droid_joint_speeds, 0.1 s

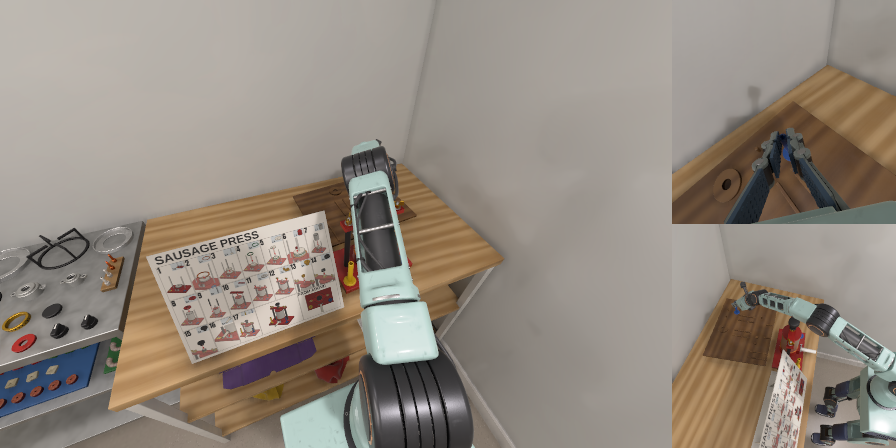R joints 15 71 -20 51 39 17 -21, 821 -355 96, 64 -31 -71, -44 -90 0, 11. Torso joints 432. Base. Camera -4 106 711, 67 -25 -70, -36 -93 0

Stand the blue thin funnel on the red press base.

[0.35, -0.42, 0.56, 0.32, -0.10, 0.10, -0.73, 0.94, 0.001, 0.000, 0.000, 0.00]
